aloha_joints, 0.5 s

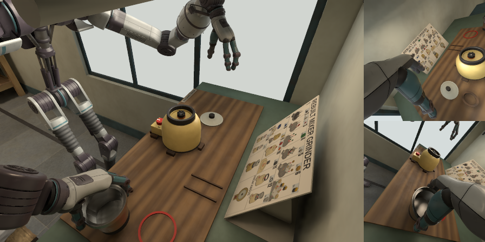R joints 106 63 -106 86 127 -57 -73, 689 -375 115, 0 -1 -100, 17 99 -1, 109, tips 22 -1 155, 30 132 149, 5 126 155. L joints 62 41 -17 102 59 -94 -1, 739 305 291, -1 0 -100, -87 49 1, 119, tips 22 14 152, 33 -128 154, 9 -130 154. Torso joints 519. Base. Camera 1026 -508 629, -40 67 -62, 87 50 -2
[1.090, 0.713, -0.298, 1.788, 1.033, -1.636, -0.015, 1.00, 0.022, 0.014, 0.152, 0.033, -0.128, 0.154, 0.009, -0.130, 0.154, 1.851, 1.104, -1.843, 1.506, 2.221, -1.003, -1.276, 0.92, 0.022, -0.001, 0.155, 0.030, 0.132, 0.149, 0.005, 0.126, 0.155, 0.519, 0.000, 0.000, 0.000]

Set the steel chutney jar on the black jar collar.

[1.092, 0.714, -0.296, 1.789, 1.034, -1.637, -0.015, 1.00, 0.021, 0.014, 0.152, 0.034, -0.130, 0.154, 0.009, -0.131, 0.154, 1.964, 1.107, -1.864, 1.572, 2.212, -1.036, -1.174, 0.79, 0.022, 0.046, 0.154, 0.029, 0.107, 0.155, 0.006, 0.106, 0.155, 0.518, 0.000, 0.000, 0.000]
